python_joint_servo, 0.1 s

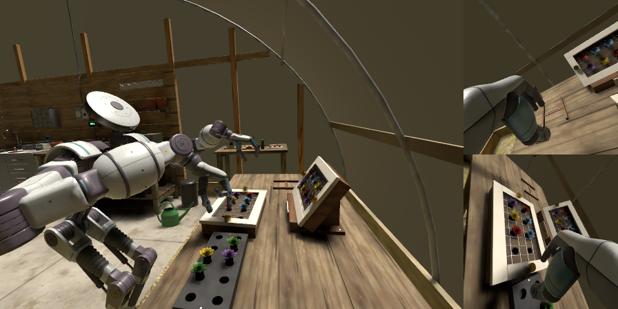R joints 122 60 -74 121 68 -71 13, 728 -209 126, 23 -24 -94, 72 69 0, 37, tips 21 19 153, 22 98 155, 9 54 92. L joints 111 66 -58 121 45 -80 60, 775 332 196, 34 5 -94, -93 -16 -34, 50, tips 21 -23 154, 33 -93 154, 9 -93 154. Torso joints 291. Base. Camera 950 -925 445, -22 96 -18, 98 21 -6
right.servo_j([2.131, 1.049, -1.299, 2.106, 1.182, -1.232, 0.221])
right.gripper.move(0.037)
right.move_thumb(0.021, 0.019, 0.153)
right.move_index(0.022, 0.098, 0.155)
right.move_middle(0.009, 0.054, 0.092)
left.servo_j([1.939, 1.159, -1.017, 2.113, 0.786, -1.390, 1.043])
left.gripper.move(0.050)
left.move_thumb(0.021, -0.023, 0.154)
left.move_index(0.033, -0.093, 0.154)
left.move_middle(0.009, -0.093, 0.154)
torso.move(0.291)
base.move(0.000, 0.000, 0.000)

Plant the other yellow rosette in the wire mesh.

right.servo_j([2.121, 1.148, -1.293, 2.081, 1.247, -1.175, 0.096])
right.move_thumb(0.021, 0.018, 0.153)
left.servo_j([1.940, 1.159, -1.017, 2.112, 0.786, -1.392, 1.042])
left.move_middle(0.009, -0.094, 0.154)
